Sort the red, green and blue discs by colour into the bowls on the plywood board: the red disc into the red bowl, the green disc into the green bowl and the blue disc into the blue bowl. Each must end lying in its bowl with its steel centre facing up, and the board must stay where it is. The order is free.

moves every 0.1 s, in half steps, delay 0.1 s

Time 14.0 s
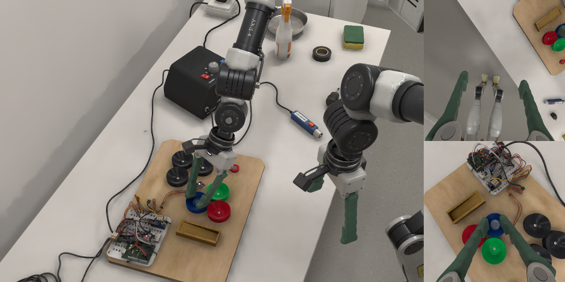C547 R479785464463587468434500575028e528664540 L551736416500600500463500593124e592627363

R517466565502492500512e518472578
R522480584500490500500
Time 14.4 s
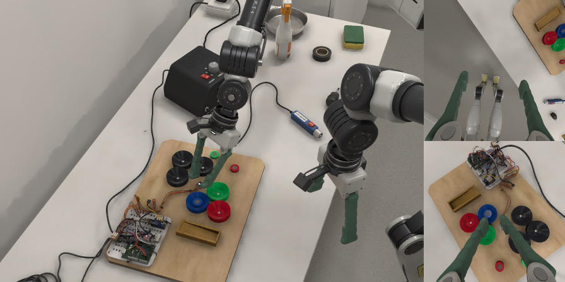C547 R482778476465587466430499571030e531658554 L551736416500600500463500593124e592627363

R523500590500490500500
R523506588500490500500
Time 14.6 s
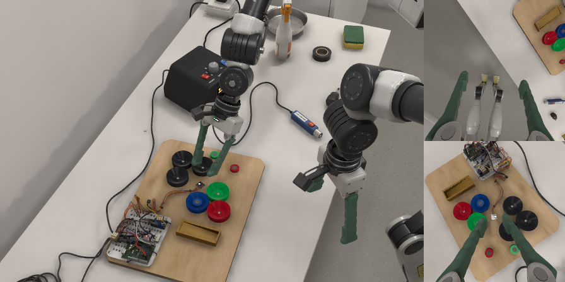C547 R485777486467587465427500568040e535657564 L551736416500600500463500593124e592627363

R522512582500490498500
R516518557500492498500
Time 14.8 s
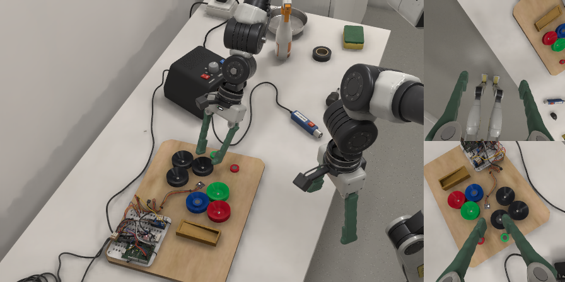C547 R487778496468587464425499566040e540658573 L551736416500600500463500593124e592627363

R508524531500496500500
R503518512500498500500
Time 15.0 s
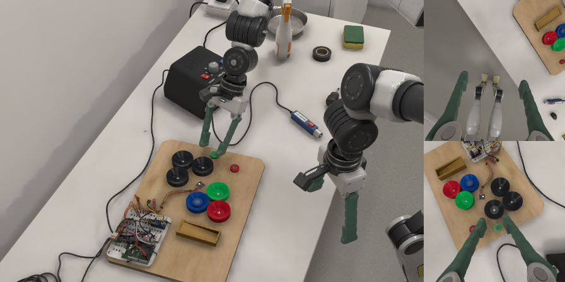C547 R489780503469587462422500563040e543658578 L551736417500600500463500593124e592627363

R502506504
hold
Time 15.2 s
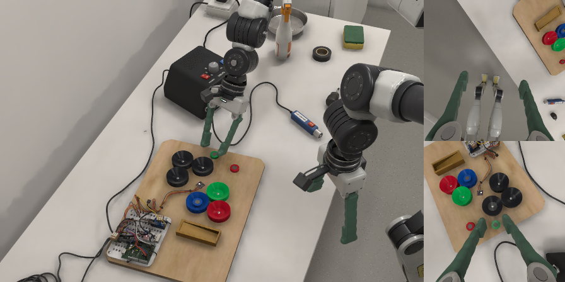C547 R490782505470588462422500562040e543660579 L551736416500600500463500593124e592627363

hold
hold
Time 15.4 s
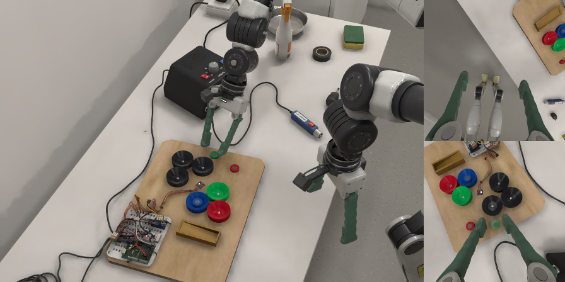C547 R490782505470587462422500562040e543660579 L551736416500600500463500593124e592627363

hold
R498500498
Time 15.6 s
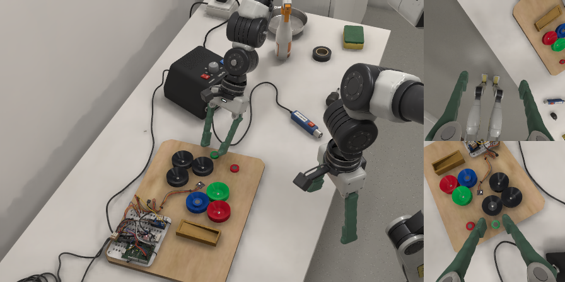C547 R490782505470587462422500562040e543660579 L551736416500600500463500593124e592627363

hold
hold
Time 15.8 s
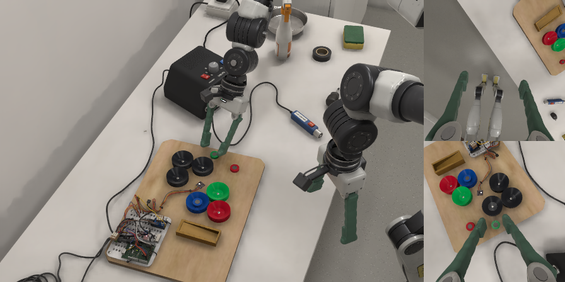C547 R490782505470587462422500562040e543660579 L551736416500600500463500593124e592627363

R500500500
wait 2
R500512500
R500524500
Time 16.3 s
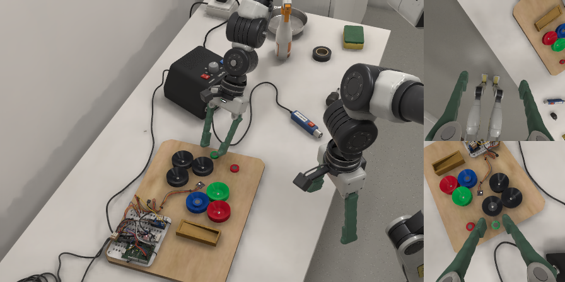C547 R490782505470587462422500562040e543660579 L551736416500600500463500593124e592627363

R500526500
R498522500
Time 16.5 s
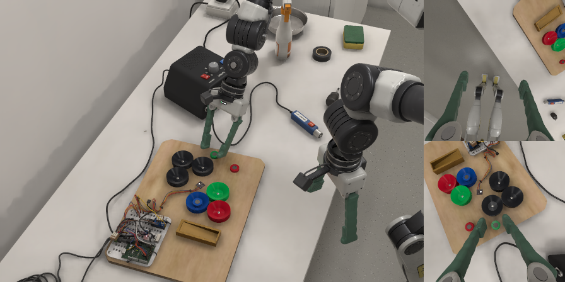C547 R490785505470588462422500562040e542661578 L551736416500600500463500593124e592627363

R500516500
R500510500
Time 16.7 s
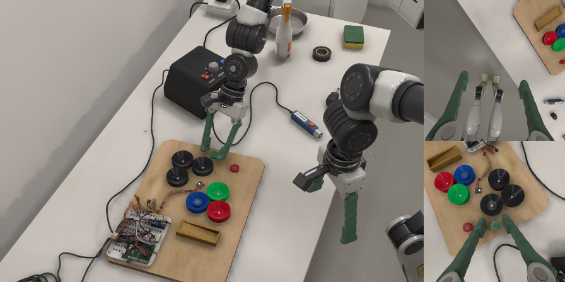C547 R490787505470587462422500562040e542662577 L551736416500600500463500593124e592627363

hold
R500502500500500500490
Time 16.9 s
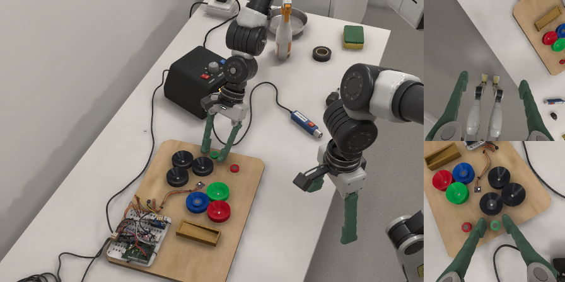C547 R490788505470588462422500562040e541663576 L551736416500600500463500593124e592627363

R500502500500500500481
hold
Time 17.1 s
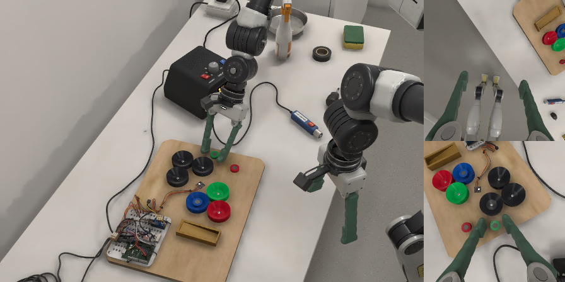C547 R490788505470587462422500562040e541663576 L551736416500600500463500593124e592627363

hold
R500500500
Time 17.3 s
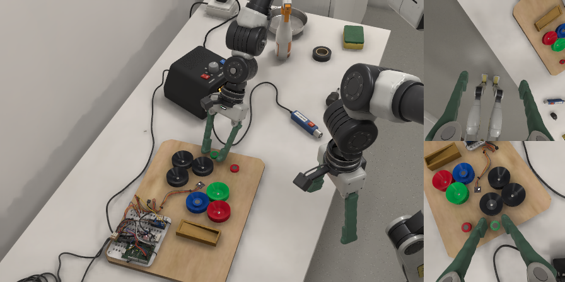C547 R490788505470588462422500562030e541663576 L551736416500600500463500593124e592627363

hold
hold
R500500500500500500496
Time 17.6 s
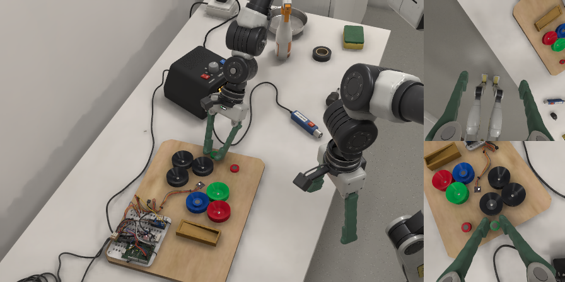C547 R490788505470588462422500562024e541663576 L551736416500600500463500593124e592627363

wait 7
R500500502
hold
hold
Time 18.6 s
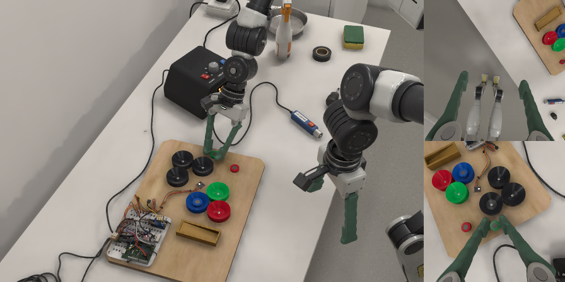C547 R490788505470588462422500562024e541663577 L551736416500600500463500593124e592627363

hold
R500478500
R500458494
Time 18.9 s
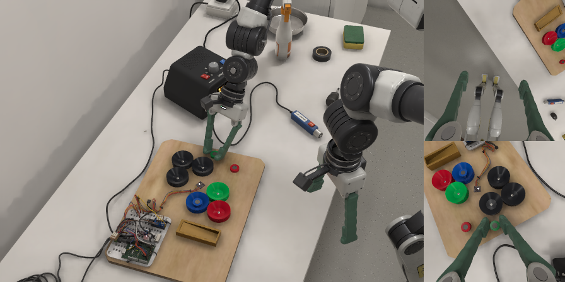C547 R490788505470588462422500562024e541663577 L551736416500600500463500593124e592627363

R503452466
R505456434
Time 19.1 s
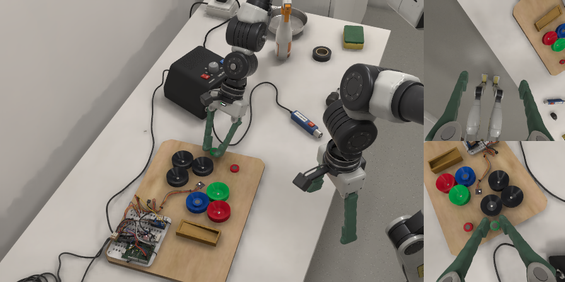C547 R490784504470587462422500562024e543661578 L551736416500600500463500593124e592627363

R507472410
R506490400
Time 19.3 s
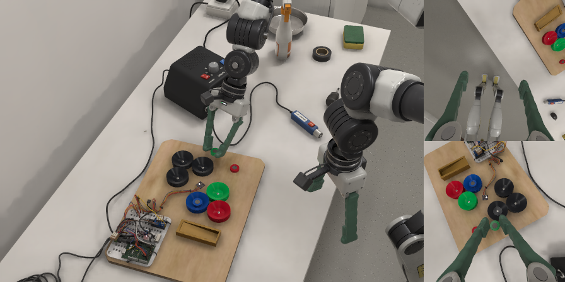C547 R490779497470587462422500562025e541658575 L551736416500600500463500593124e592627363

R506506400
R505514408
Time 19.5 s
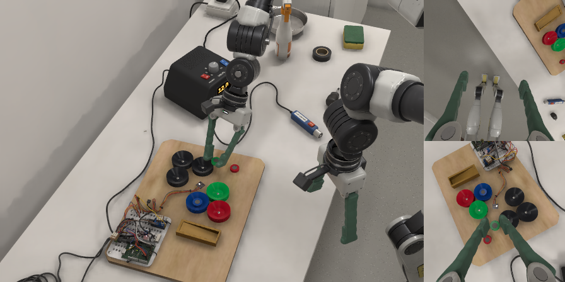C547 R491777486470588462422500562025e536657566 L551736416500600500463500593124e592627363

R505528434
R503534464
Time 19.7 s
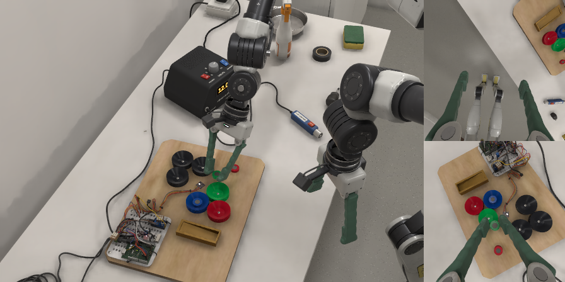C547 R491779476470588462422500562025e532658557 L551736416500600500463500593124e592627363

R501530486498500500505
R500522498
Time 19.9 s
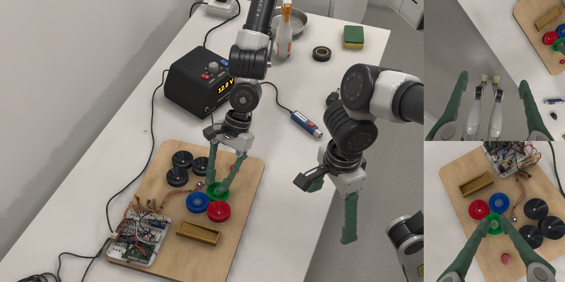C547 R492783471470588463422500562025e531661552 L551736416500600500463500593124e592627363

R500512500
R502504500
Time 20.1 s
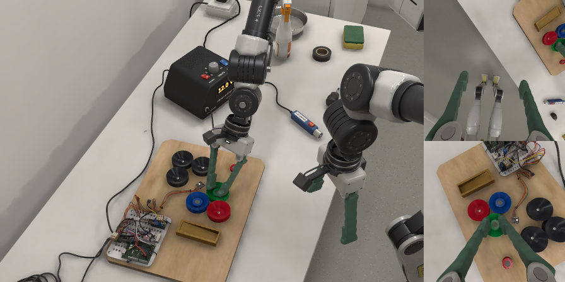C547 R492785471470588462422500562020e530662552 L551736416500600500463500593124e592627363

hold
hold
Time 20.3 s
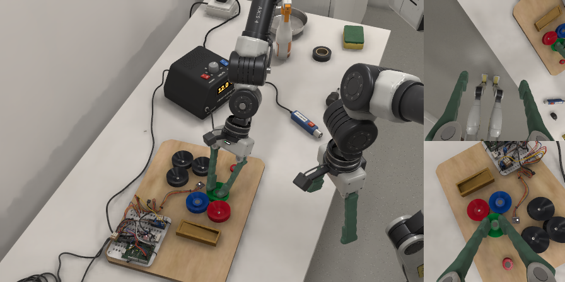C547 R492786471470588462422500562020e530663551 L551736416500600500463500593124e592627363

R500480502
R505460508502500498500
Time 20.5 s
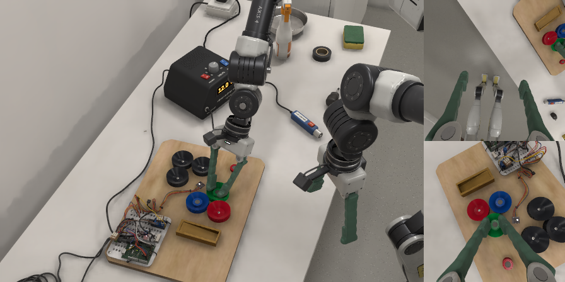C547 R492786471470588462422500562020e530663552 L551736416500600500463500593124e592627363

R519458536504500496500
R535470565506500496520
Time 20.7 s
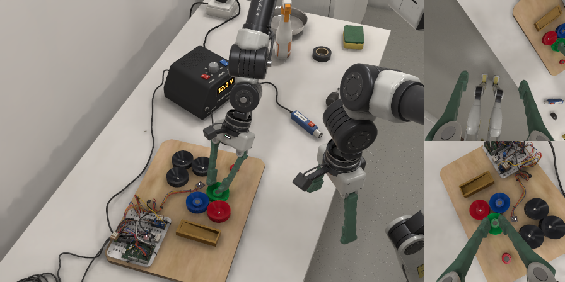C547 R493780473471588463422500562020e531660553 L551736416500600500464500593124e592627363

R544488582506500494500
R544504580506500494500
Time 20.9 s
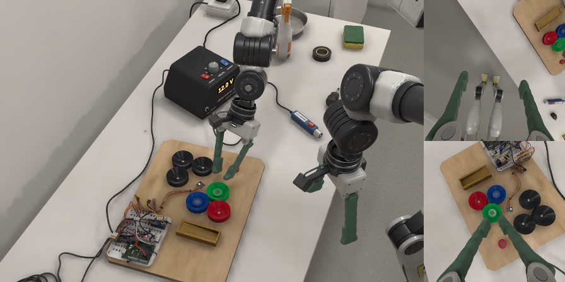C547 R497777481472589465422500562023e533656559 L551736416500600500463500593124e592627363

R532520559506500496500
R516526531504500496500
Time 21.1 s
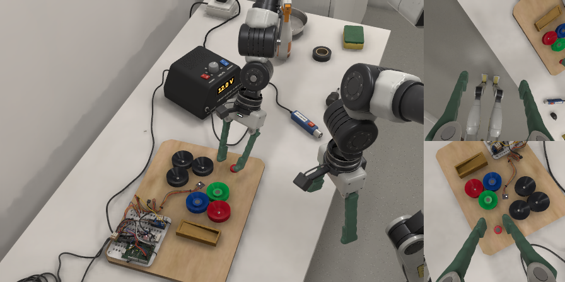C547 R502779489473591467422500562040e537655567 L551736416500600500463500593124e592627363

R505518512
R502506504
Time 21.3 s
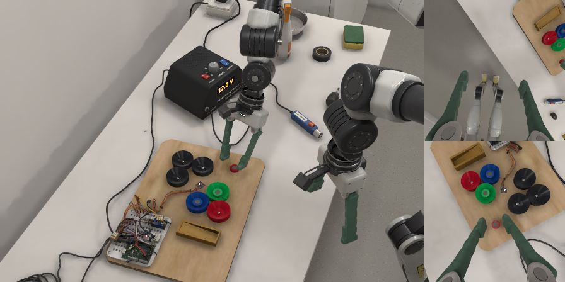C547 R503781492475591468422500563040e537656568 L551736416500600500463500593124e592627363

hold
hold
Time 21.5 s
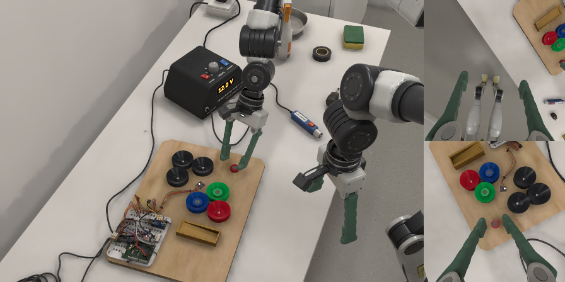C547 R503782492475591468422500563040e537656569 L551736416500600500463500593124e592627363

R500514500
R498526500
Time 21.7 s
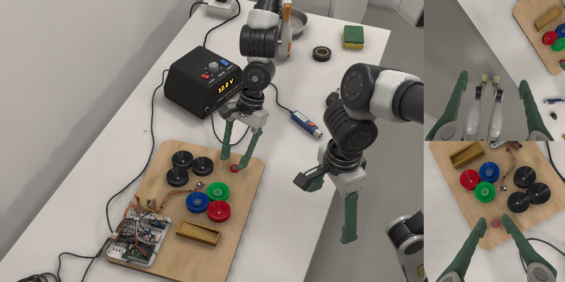C547 R503782492475591468422500563040e537656569 L551736416500600500463500593124e592627363

R498528500
R500524500
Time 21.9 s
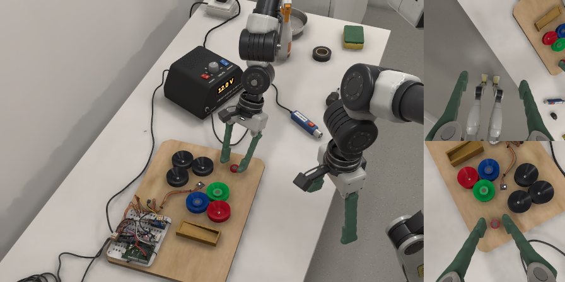C547 R503785492475591468422500562040e537658568 L551736416500600500463500593124e592627363

R500516500
R502508500
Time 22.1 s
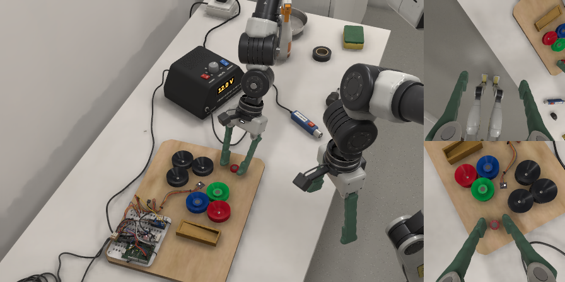C547 R503788492475591468422500563040e536660567 L551736416500600500463500593124e592627363

hold
hold
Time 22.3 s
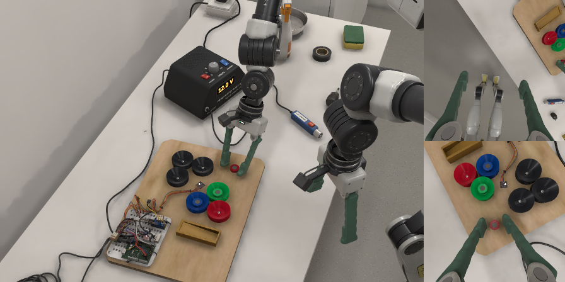C547 R503788492475591468422500563040e536661566 L551736416500600500463500593124e592627363

R500500500500500500480
hold
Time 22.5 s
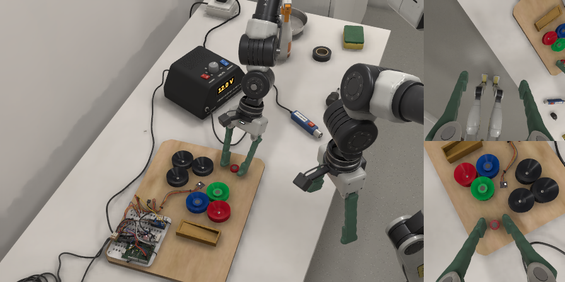C547 R503788492475591468422500563040e536661566 L551736416500600500463500593124e592627363

hold
hold
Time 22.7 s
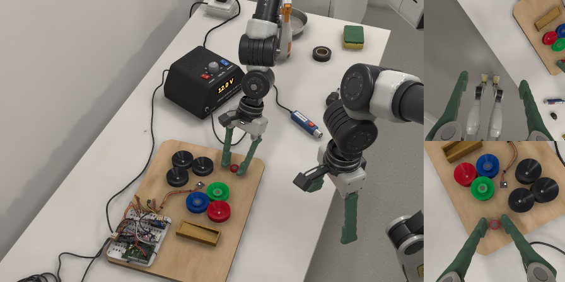C547 R503788492475591468422500563029e536661566 L551736416500600500463500593124e592627363

hold
hold
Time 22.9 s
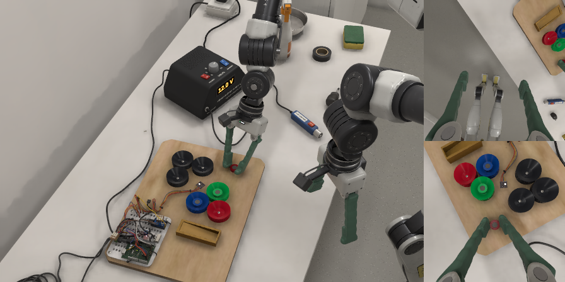C547 R503788492475591468422500563023e536661566 L551736416500600500463500593124e592627363

hold
hold
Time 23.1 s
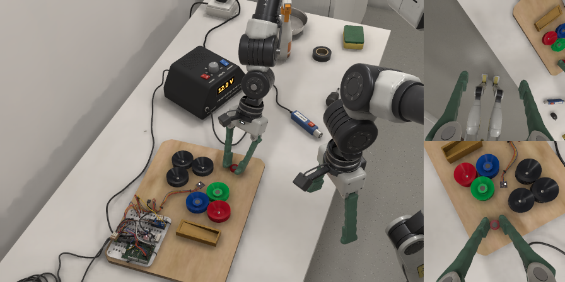C547 R503788492475591468422500563023e536661566 L551736416500600500463500593124e592627363

R500482498
R498464496
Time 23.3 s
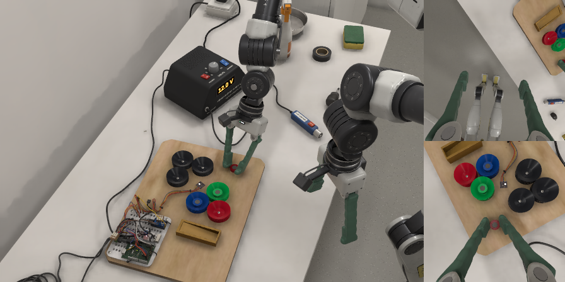C547 R503788492475591468422500563023e536661566 L551736416500600500463500593124e592627363

R494454477
R486454453
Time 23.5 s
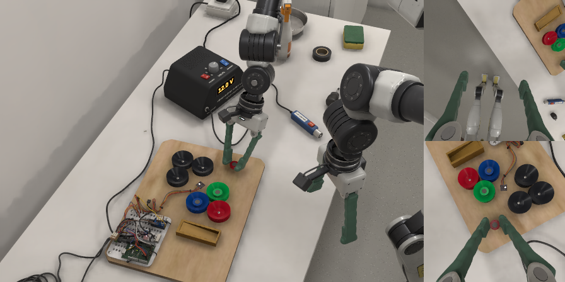C547 R503783491474591468422500563023e537658567 L551736416500600500463500593124e592627363

R479468430
R474486418
